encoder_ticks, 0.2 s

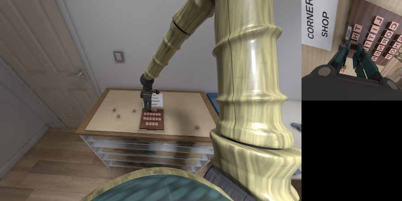R joints 144 14 10 118 -34 -33 -35, 644 -217 78, -1 0 -100, -90 43 1, 19. Torso joints 623. Head -22 41. Camera 128 -32 620, 70 -28 -66, -37 -93 0
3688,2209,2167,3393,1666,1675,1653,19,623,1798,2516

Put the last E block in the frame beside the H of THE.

3675,2205,2162,3393,1662,1692,1655,0,623,1800,2516
